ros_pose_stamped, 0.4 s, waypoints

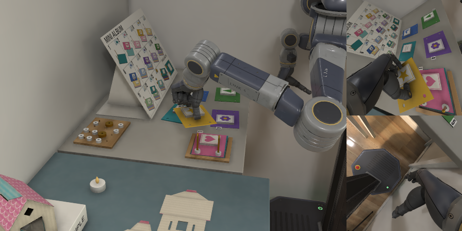R 102 -169 762, -65 4 -76, 76 7 -64, 96, tips 15 -12 123, 21 106 124, 4 106 125, -13 107 122, -28 104 102. L 429 267 887, 0 0 -100, -46 89 0, 29, tips 16 -18 107, 16 -77 108, 6 -45 63, -10 -43 56, -22 -42 51. Base. Camera 273 1249 1401, 19 -87 -46, -98 -21 0
right_pose: {position: {x: 0.1023, y: -0.1686, z: 0.7615}, orientation: {x: -0.644, y: -0.682, z: 0.220, w: 0.267}}
right_gripper: {position: 0.0960}
right_thumb: {thumb_x: 0.0149, thumb_y: -0.0120, thumb_z: 0.1231}
right_index: {index_x: 0.0211, index_y: 0.1057, index_z: 0.1242}
right_middle: {middle_x: 0.0039, middle_y: 0.1063, middle_z: 0.1253}
right_ring: {ring_x: -0.0125, ring_y: 0.1067, ring_z: 0.1216}
right_little: {little_x: -0.0282, little_y: 0.1044, little_z: 0.1022}
left_pose: {position: {x: 0.4288, y: 0.2669, z: 0.8874}, orientation: {x: -0.238, y: 0.971, z: -0.001, w: 0.000}}
left_gripper: {position: 0.0287}
left_thumb: {thumb_x: 0.0157, thumb_y: -0.0176, thumb_z: 0.1070}
left_index: {index_x: 0.0159, index_y: -0.0773, index_z: 0.1079}
left_middle: {middle_x: 0.0064, middle_y: -0.0453, middle_z: 0.0625}
left_ring: {ring_x: -0.0104, ring_y: -0.0432, ring_z: 0.0556}
left_little: {little_x: -0.0220, little_y: -0.0418, little_z: 0.0509}
base: {forward: 0.0000, left: 0.0000, turn_left: 0.000}

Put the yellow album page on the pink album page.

right_pose: {position: {x: 0.1024, y: -0.1687, z: 0.7616}, orientation: {x: -0.644, y: -0.683, z: 0.219, w: 0.267}}
left_pose: {position: {x: 0.3763, y: 0.2703, z: 0.8849}, orientation: {x: -0.006, y: 1.000, z: -0.001, w: 0.000}}
left_gripper: {position: 0.0134}
left_thumb: {thumb_x: 0.0160, thumb_y: -0.0256, thumb_z: 0.1052}
left_index: {index_x: 0.0172, index_y: -0.0685, index_z: 0.1060}
left_middle: {middle_x: 0.0065, middle_y: -0.0449, middle_z: 0.0627}
left_ring: {ring_x: -0.0102, ring_y: -0.0426, ring_z: 0.0556}
left_little: {little_x: -0.0216, little_y: -0.0417, little_z: 0.0508}
